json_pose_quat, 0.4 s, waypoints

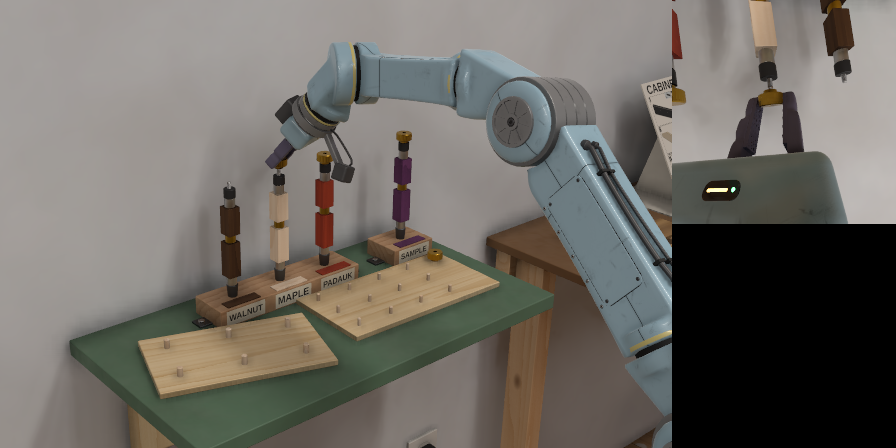R 811 -4 1114, 61 24 -75, -38 92 -1, 25. Base. Camera -317 831 1598, 70 -60 -39, -64 -77 1
{"arm": {"position": [0.811, -0.004, 1.114], "rotation": [0.345, -0.183, 0.918, 0.064], "gripper": 0.025}, "base": [0.000, 0.000, 0.000]}

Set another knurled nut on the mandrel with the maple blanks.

{"arm": {"position": [0.812, -0.003, 1.106], "rotation": [0.348, -0.136, 0.926, 0.047], "gripper": 0.016}}
